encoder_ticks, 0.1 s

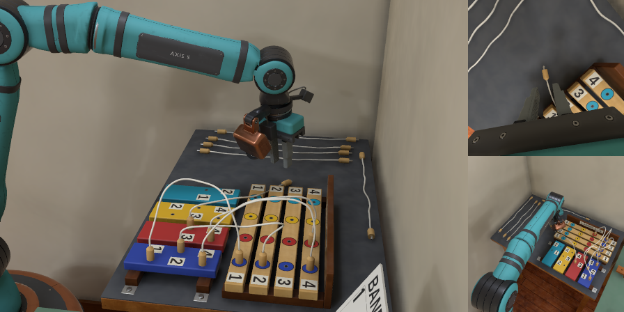R joints 29 12 92 8 69 131, 724 -339 80, 16 5 -98, 29 -96 0, 27. Base. Camera 45 -1278 642, 46 78 -43, 86 -51 0
2381,2188,3090,2137,2836,3543,27,0,0,2048

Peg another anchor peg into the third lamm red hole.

2380,2190,3092,2137,2832,3543,27,0,0,2048
